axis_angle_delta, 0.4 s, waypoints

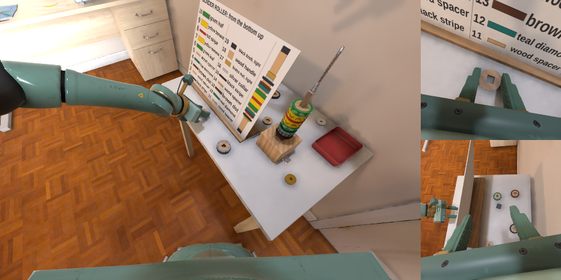R 688 -249 1068, 48 46 -75, 70 -72 0, 63. L 638 6 721, 46 -54 -71, -76 -65 0, 34. Base. Camera 217 -3 1184, 53 -2 -85, -5 -100 0

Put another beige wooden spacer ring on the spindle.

right position: 0.0 0.0 0.0
left position: -5.6 -6.8 12.2; gripper: 0.0
base: 0.0 0.0 0.0
